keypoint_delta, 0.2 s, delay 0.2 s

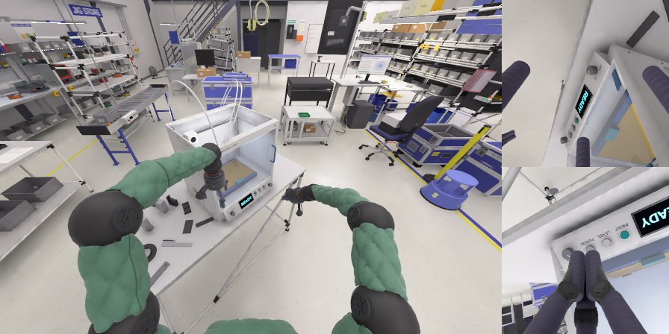R 196 776 647, -42 76 49, -69 8 -72, 2. L -146 587 490, 0 100 0, -100 0 -1, 102. Camera 1929, 0 64 77, 100 0 0

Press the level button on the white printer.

R442557561484466528495474533 L500500500499500500499500500
